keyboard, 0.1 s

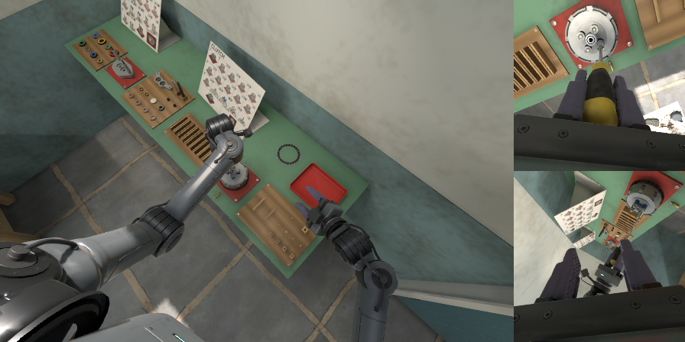R 153 705 208, -38 54 75, -44 61 -66, 52. L -114 792 392, -2 100 2, 16 2 -99, 32. Base. Head 31 67. Camera 1838, 0 92 39, 100 0 0

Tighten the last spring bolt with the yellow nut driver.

L> d1 q12 x32
